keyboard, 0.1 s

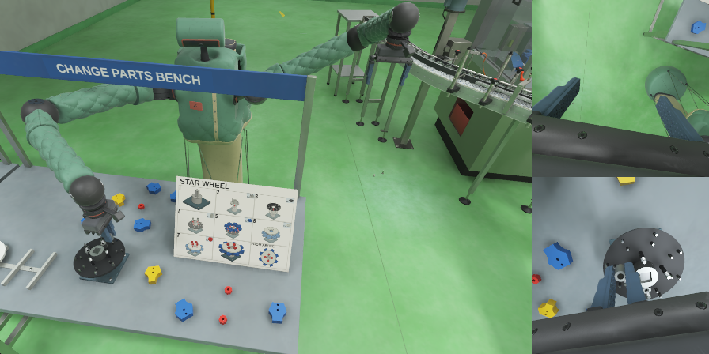R -493 833 639, 1 100 1, -13 1 -99, 15. L 442 456 1062, 0 100 0, -100 0 5, 110. Base. Camera 970, 2 66 75, 100 -3 0

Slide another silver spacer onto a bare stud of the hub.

R> a3 f2 s10 x15
